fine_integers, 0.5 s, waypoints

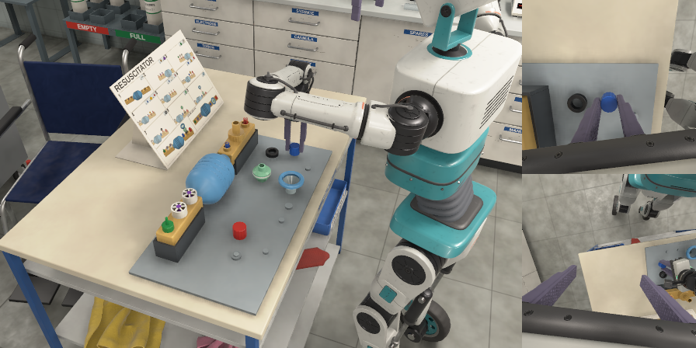R 406 -211 403, 0 0 -100, 0 100 0, 128. L 439 90 50, 1 0 -100, -89 -45 -1, 32. Base. Camera -293 1119 984, 50 -59 -64, -77 -64 -1
40620,-21097,40323,18,31405,21,12800,43907,8995,5037,-26746,16435,-104,3198,0,0,0

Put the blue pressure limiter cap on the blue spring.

40585,-21102,40336,19,31401,22,12800,46314,13139,11338,-30896,5605,39,2309,-19,1,-1
